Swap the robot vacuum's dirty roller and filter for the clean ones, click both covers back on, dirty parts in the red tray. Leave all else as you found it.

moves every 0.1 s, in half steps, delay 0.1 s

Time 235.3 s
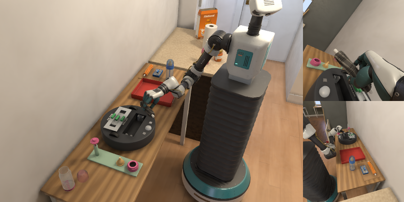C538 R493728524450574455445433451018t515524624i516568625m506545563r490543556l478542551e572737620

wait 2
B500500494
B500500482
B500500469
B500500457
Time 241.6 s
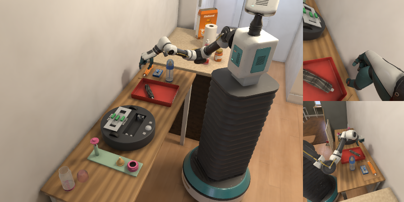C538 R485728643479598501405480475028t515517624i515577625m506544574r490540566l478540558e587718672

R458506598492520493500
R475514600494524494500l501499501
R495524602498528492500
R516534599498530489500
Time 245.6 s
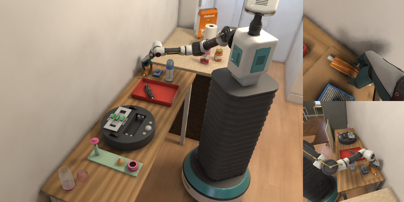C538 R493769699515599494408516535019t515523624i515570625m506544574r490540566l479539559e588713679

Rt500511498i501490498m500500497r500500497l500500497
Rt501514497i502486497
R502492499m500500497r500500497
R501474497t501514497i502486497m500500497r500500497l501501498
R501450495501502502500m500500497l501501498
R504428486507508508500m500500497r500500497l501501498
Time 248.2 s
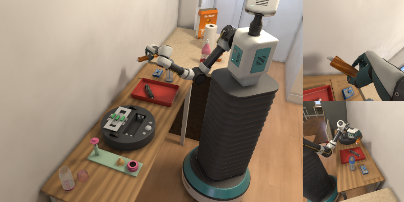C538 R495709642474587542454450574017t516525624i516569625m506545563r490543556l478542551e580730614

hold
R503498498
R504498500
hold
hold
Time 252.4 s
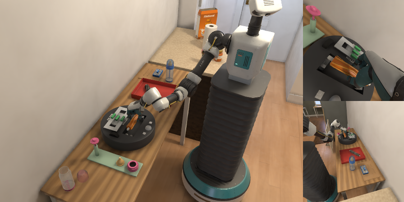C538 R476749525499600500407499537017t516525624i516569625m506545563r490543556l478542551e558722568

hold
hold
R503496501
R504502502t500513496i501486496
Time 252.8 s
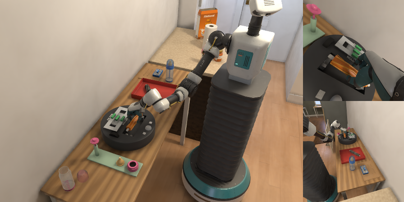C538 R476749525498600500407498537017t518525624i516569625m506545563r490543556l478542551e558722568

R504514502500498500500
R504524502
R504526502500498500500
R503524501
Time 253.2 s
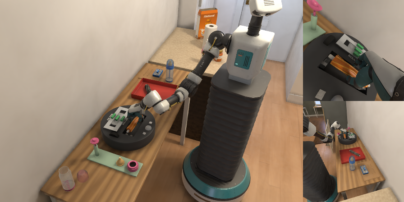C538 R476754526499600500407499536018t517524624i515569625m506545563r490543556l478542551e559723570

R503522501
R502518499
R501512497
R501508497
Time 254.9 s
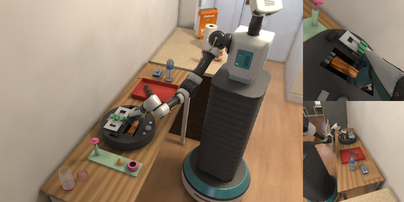C538 R476759525498600500407498536018t516524624i515569625m506545563r490543556l478542551e559723570

R498430504
R490422506i500501500m500499505r500498504l501498503
R460438519m500498507l501497504
R432464530t499499500m500498508r500498507l500499504
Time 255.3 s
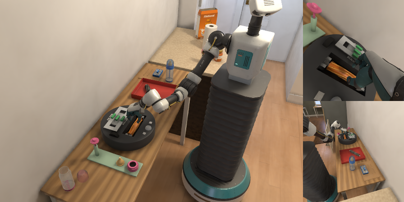C538 R474747526498600500407498536020t516522624i515571625m506544565r490542558l478541552e555720569

R411482538501502497500m500500506r500500504l500499502
R411490538m500501504r500500504l500500502
R423492535499502498500m500500502r500500502
R444492528498502501500m500501502r500500502l500500502
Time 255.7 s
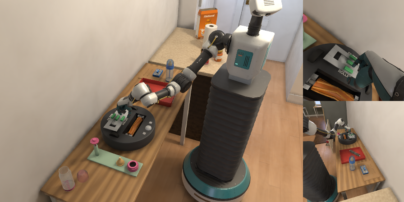C538 R456744533500600501407500537021t515522624i515572625m506543573r490541563l478540556e544710569

R471492514r500500502
R491494505l500500502
Rr500499501
Rr500499501l501500501
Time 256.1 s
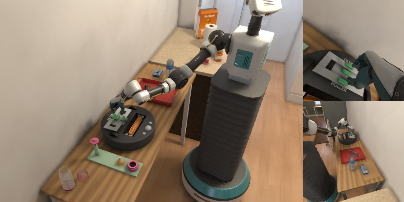C538 R450744536500600500407500538021t515522624i515572625m506544574r490541565l478540558e542707569

Rl501500501
hold
R504498500t500493500i500507500l500499501
R504504500t500482500i500519500
R504512500t500476500i500524500
R503516501
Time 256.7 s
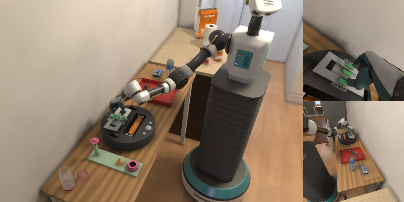C538 R450745536500600500407500538039t515511624i515584626m506544574r490540566l478539560e542707569

R503518501t500490500
R503518501
R504516500
R504516500
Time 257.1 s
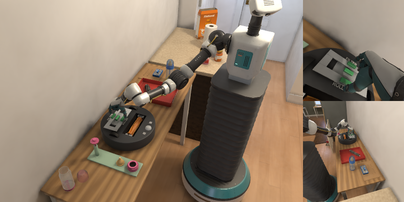C538 R450749536500600500407500538059t515496624i515597625m506544574r490540566l478539560e542708569

R503516501
R503510501
hold
hold
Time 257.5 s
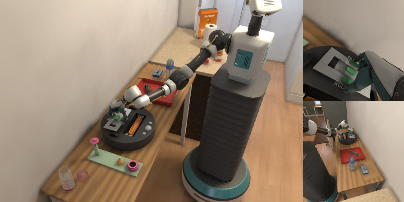C538 R450752535500600500407500538059t515496624i515597625m506544574r490540566l478539560e543708569

hold
hold
hold
R504494502
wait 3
Rt500505500i500494500
hold
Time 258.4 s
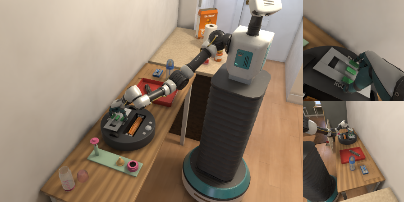C538 R450752536500600500407500538059t515496624i515597625m506544574r490540566l478539560e543708569

Ri500495500
Rt500504500i500495500
Rt500504500i500494500
Rt501500500i500499500
Rt500510501i500490501m500500499r500500499l501501499
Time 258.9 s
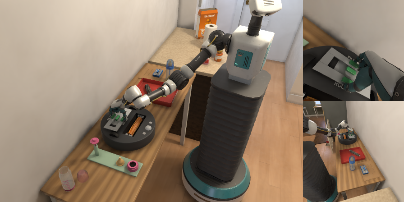C538 R450752536500600500407500538051t515501624i515590625m506544574r490540566l478539560e543708569

Rt500521500i501481500m500500497r500500497l501500497
Rt501529499i502473498
Rm500500497r500500497l501500497
R504482500i502473497m500500497r500500497l501500497
R509460499m500500497r500500497
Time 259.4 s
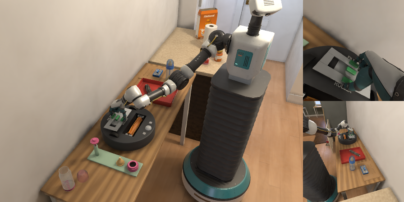C538 R450752536500600500407500538048t515504625i515589626m506544571r490540563l479539556e543708569

R529454490m500500497r500500497l500500498
R565468476t501527498m500500497r500500497l500500498
R595488464
R606494460m500500497r500501498l500501498
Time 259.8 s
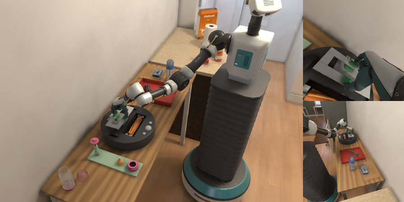C538 R458746532500600500407500538048t515503625i515588626m506544567r491540559l479539553e548714570

R595504464
R570520473m500500497r499501498
R540524486
Rm500501498r499501499l500501499
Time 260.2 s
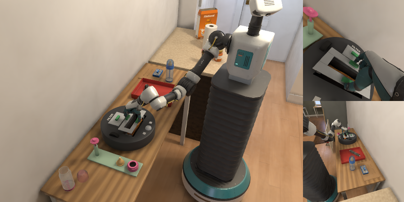C538 R475748526500600500407500538048t515503625i515588626m506544564r490541557l479540552e557721569

R504500500
hold
Rr500502499l500501500
R504498500
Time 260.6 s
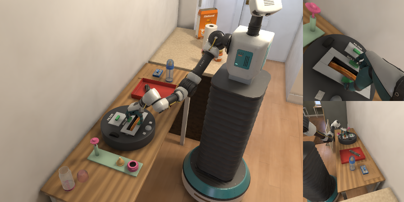C538 R475750525500600500407500538048t515503625i515588625m506545562r490542556l478541551e557721569

R504510500
R503522501
R501526502
R503522501
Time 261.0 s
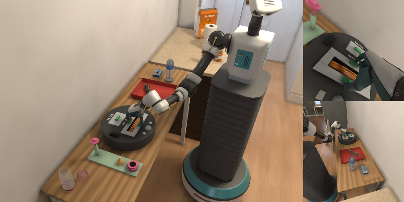C538 R475753525500600500407500538049t515503625i515588625m506545562r490543556l478542551e558722569

R505522501
R505530501
R504532502
hold
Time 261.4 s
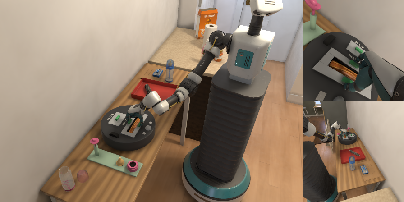C538 R475754525499600499407499538049t515503624i514587625m506545562r490543556l478542551e558722569

hold
hold
R505520501
R507508500
R506498499
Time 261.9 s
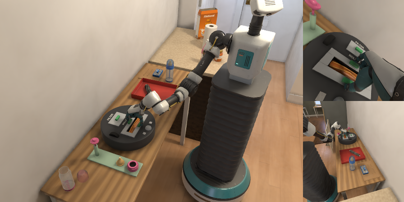C538 R475754526499600499407500538049t515502624i515587625m506545562r490543556l478542551e558722569

R506490499
hold
hold
Rt501521500i502480499
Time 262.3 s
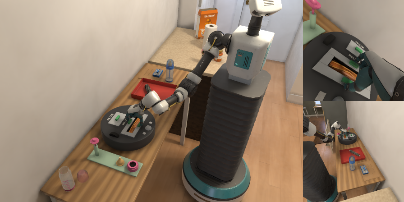C538 R475754525500600500407500538049t515502625i515587625m506545562r490543556l478542551e558722569

Rt500507500i500493500
Rt500498500i500501500
R503488501t500496500i500502500
R501470502t500495500i500502500
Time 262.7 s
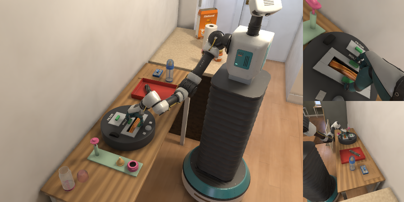C538 R476753525500600500407500538052t515501625i515591625m506545562r490543556l478542551e558722569

R496454505
R478458510t500501500i500502500m500500501
R467474515t500502500i500503500m500499505r500499502l500500503
R473486513m500499506r500498506l501498505
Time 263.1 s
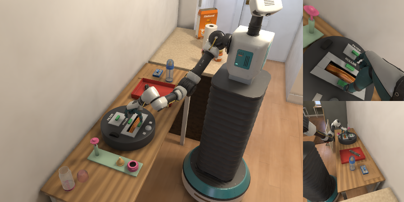C538 R472746527500600500407500538054t515499625i515593625m506545564r490543556l478542552e554719569

Rm500500506r500499504l501497504
Rm500500506r500497504l501498504
R504496500t500499500m500500505r500498503l500500503
Rm500499504r500499503
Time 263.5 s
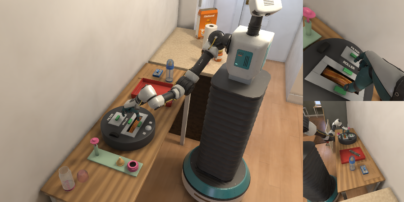C538 R470746528500600500407500538054t515500625i515594625m506544572r490539562l478539557e553719569

R495498503t500504500i500495500r500501504l500500502
R482498508t500504500
R473498513t500504500i500495500
R469498514t500504500i500495500
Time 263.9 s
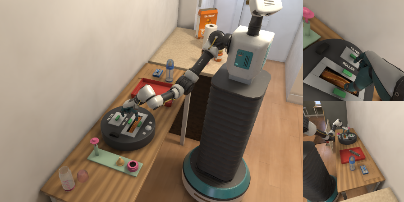C538 R467746529500600500407500538048t515503625i515589625m506543574r490540566l478539559e551717569

R471498514t500504500i500495500
R469498514t500504500i500495500
R470496515t500504500i500495500
R471498514t500504500i500495500
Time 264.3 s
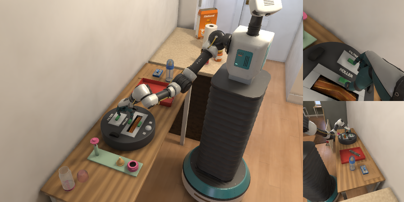C538 R460747532500600500407500538041t515507625i515583625m506543574r490540566l478539559e547714570

R470498515i500495500
R469498514t500503500i500495500
R470498513t500503500i500495500
R473500513t500504500i500495500
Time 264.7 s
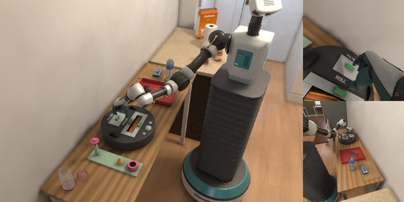C538 R453747534500600500407500538034t515511625i515577625m506543574r490540566l478539559e544709569

R479506512t500504500i500495500
R488510507t500504500i500495500
R498514504t500504500i500495500
R501514502t500505500i500495500
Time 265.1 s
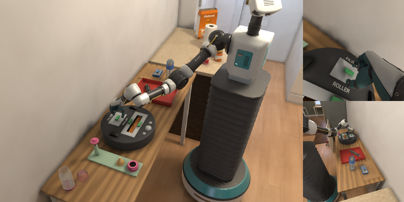C538 R449750536500600500407500538026t515516625i515571625m506543574r490540566l478539559e542707569

R503516501t500505500i500495500
R503516501t500505500i500495500
R504510500t500505500i500495500
Rt500505500i500495500
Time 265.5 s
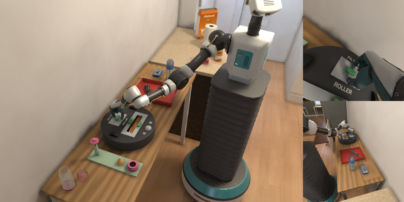C538 R449753536500600500407500538018t515522625i515565626m506543574r490540566l478539559e542707569

R504498500t500505500i500495500
Rt500505500i501494500
Rt500506500i501493500
Rt500506500i501493500
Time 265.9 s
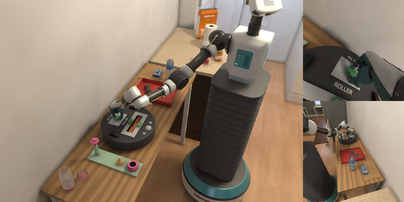C538 R449753536500600500407500538010t515528625i515561626m506543574r490540566l478539559e542707569

Rt500505500i501492500
Rt500505500i501496499
Rt500505500i501497499
Rt500506500i501497498
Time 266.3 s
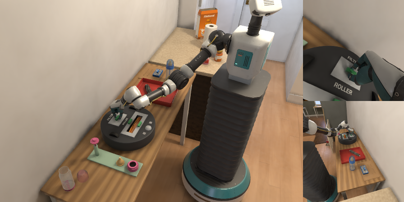C538 R449753536499600500407500538003t515533625i516558627m506543574r490540566l478539559e542707569

Rt501513496i503480494m500500499r500500499
Rt503525489i506468486m500500497r500500497l501500497
Rt504535482i508458477
Ri508460478m500500497r500500497
R509490499m500500497r500500497l501501498
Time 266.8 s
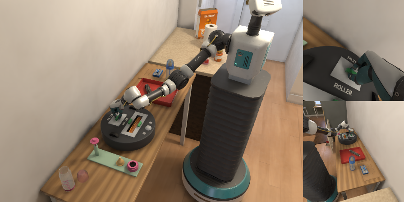C538 R449753536499600500408500538001t515534625i516556627m506543571r490540563l479539557e542707569

R509480499m500500497l501501498
R506470499t504534483m500500497r500500497l500500498
R507462500m500500497r500500497l500500498
R507462500
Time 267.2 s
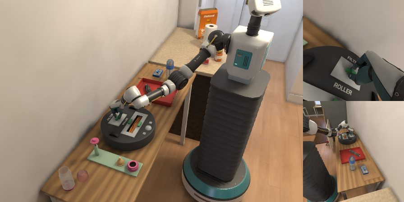C538 R449751536500600500407500538001t515534624i516556627m506543567r490540560l479540554e542708569

R506486503m500500497r500501497l500501498
hold
hold
Rm500501498r500501499l500501499
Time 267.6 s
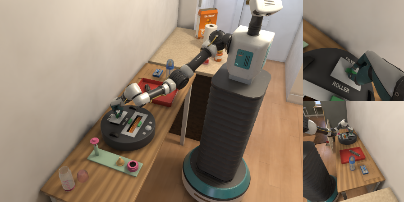C538 R449749536500600500407500538001t515534624i516556627m507544564r490541557l478541552e542707569

hold
R507492500t504531485i507464481m500501499r499501499l500501499
R522484494t503526490i506469486r499501499
R540476486t503522492i505473489
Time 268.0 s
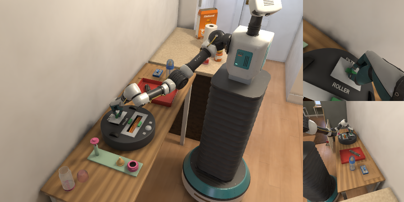C538 R450748536500600500407500538002t515534624i516556627m507545563r490542556l478542551e542708569

R568480474t502519494i504477491r500501499
R588490465t502517494i503480492
R596496463t502517495i503483494r500501500
R591498466t503516495i500484494
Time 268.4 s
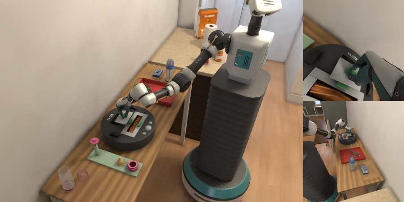C538 R464746530500600500407500538002t513532625i524553627m507545563r490543556l478542551e551717569

R567508475t507514496
R542516485i499485494
R518512494t507514496i500485495
Rt505514496i501486495
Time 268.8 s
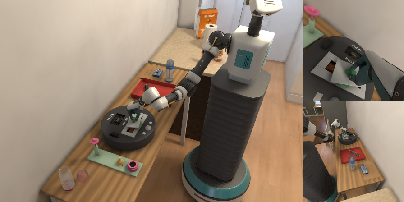C538 R475748526500600500407500538003t515532625i517555627m507545563r490543556l478542551e557721568

Rt503513496i502486495
R504496500t501513496
R504496500t500513496
hold
